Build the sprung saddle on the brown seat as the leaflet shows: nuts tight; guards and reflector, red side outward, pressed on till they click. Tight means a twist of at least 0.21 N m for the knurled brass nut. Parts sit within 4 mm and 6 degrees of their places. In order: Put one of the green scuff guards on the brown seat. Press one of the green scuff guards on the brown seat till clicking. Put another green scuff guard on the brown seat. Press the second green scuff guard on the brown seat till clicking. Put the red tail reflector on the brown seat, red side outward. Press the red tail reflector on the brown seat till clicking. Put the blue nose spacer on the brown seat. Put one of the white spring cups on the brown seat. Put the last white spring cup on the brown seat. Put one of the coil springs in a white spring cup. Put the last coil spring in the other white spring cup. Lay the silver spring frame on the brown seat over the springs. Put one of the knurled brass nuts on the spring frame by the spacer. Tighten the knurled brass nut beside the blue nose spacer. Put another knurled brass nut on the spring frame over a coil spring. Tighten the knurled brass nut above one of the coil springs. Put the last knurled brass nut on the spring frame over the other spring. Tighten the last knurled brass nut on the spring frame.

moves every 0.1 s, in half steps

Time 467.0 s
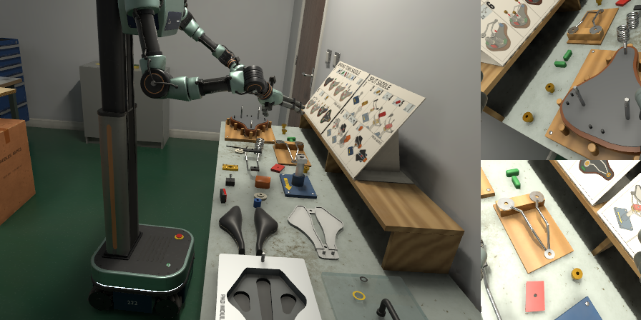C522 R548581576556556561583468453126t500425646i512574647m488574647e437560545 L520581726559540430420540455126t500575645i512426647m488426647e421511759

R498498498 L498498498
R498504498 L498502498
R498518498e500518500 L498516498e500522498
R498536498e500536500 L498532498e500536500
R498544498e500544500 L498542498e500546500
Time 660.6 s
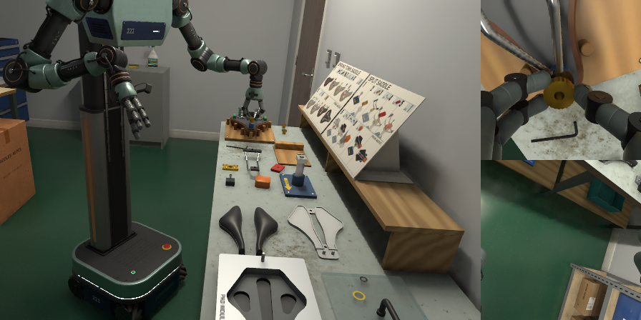C522 R431588508543583464535448422126t500425646i512574647m488574647e330561541 L525613666500600500591500459019t500519645i512483645m488483646e458555708

hold
Lt500491497i500505499m500507498
Lt500497499i500502499m500502499
Lt500501500i500499500m500499500
Lt500502500i500498500m500498500
Lt500503500i500497500m500497500
Lt500504500i500496500m500496500
Lt500503500i500496500m500497500
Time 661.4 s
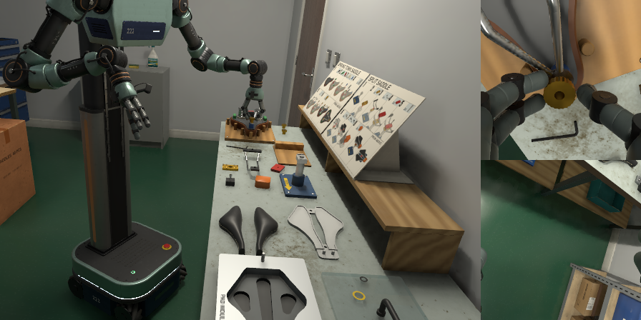C522 R431588508543583464535448422126t500425646i512574647m488574647e330561541 L525613666500600500591500460027t500523646i512481645m488478647e458555708

Li500496501
Li500496501
L498494501
L498490501500490500500i500499500
L498492501500450500500
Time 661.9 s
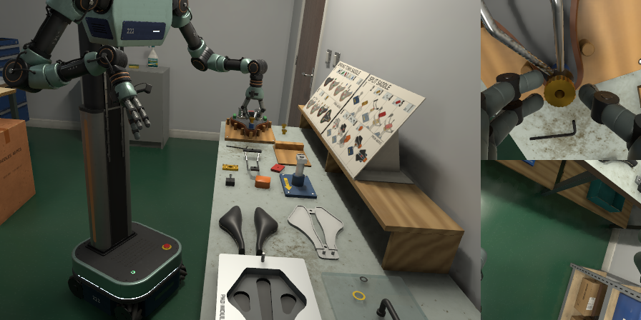C522 R431588508543583464535448422126t500425646i512574647m488574647e330561541 L525612666500600500594500466030t500524646i512477646m488477647e458554708

L497496499500410500500
L497498499499390498500m500499500
L498498501501388497500i500500501
L498498501500388500500i500499501
L497496499500386500500
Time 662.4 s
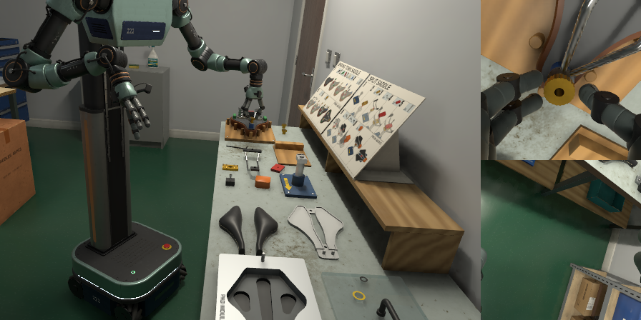C522 R431588508543583464535448422126t500425646i512574647m488574647e330561541 L525612666500600500580500560031t500524646i512477647m488476647e458554708

L498498501500386500500
L498498501500388500500
L497498499500388500500
L496498501500390500500
L498498501499388498500
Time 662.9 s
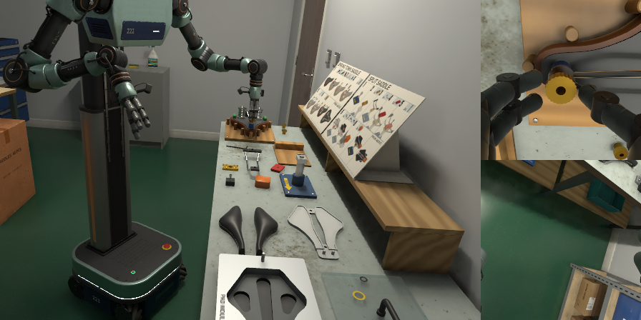C522 R431588508543583464535448422126t500425646i512574647m488574647e330561541 L525612666500600500489500599031t500524646i512476647m488476647e458554708

L498498501499388498500
L498498501500390500500
L497498499500386500500
L497498499500388500500
L497498499500390500500
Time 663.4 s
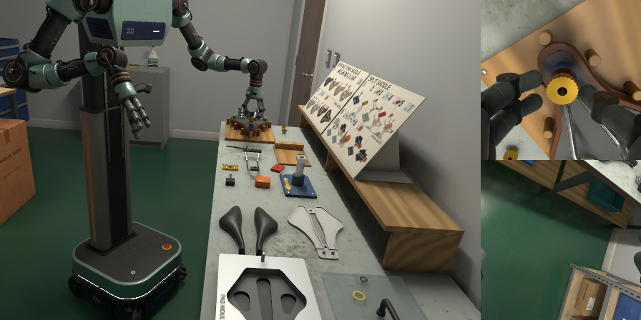C522 R431588508543583464535448422126t500425646i512574647m488574647e330561541 L525612666500600500409500542031t500524646i512476647m488476647e458554708

L498498501499388498500
L498498501499388498500
L498498501500388500500
L498498501500386500500
L497498499500388500500
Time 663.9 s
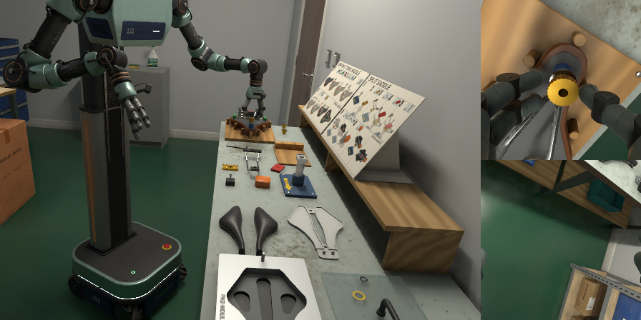C522 R431588508543583464535448422126t500425646i512574647m488574647e330561541 L525612666500600500417500444031t500525646i512476647m488476647e458554708

L497498499500388500500
L498498501500388500500
L498498501502398499500
L497498502502438499500
L497498499499478498500
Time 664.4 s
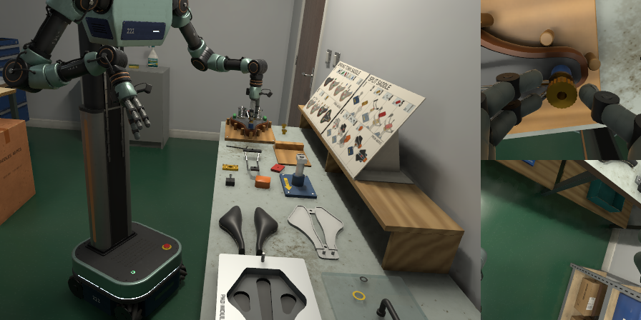C522 R431588508543583464535448422126t500425646i512574647m488574647e330561541 L525612666500600501481501402032t500525646i512476647m488476647e458554708

hold
L497498499500500500500
hold
hold
L494502499t500494500i500506500m500505500
